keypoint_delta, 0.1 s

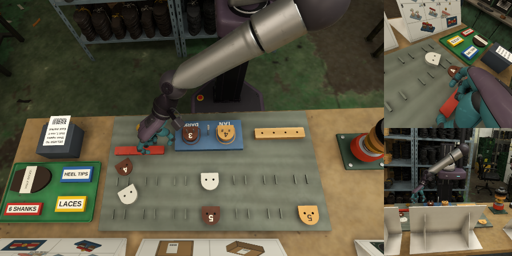R -153 689 226, 14 95 -27, -93 3 -37, 39, tips 16 10 115, 15 84 117, 6 43 74, -10 40 66, -21 39 59. Base. Camera 1634, -6 92 39, 100 7 0

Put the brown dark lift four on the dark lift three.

R433519480510499510509499491t500500500i500500500m500500500r500500500l501499500 B500500500
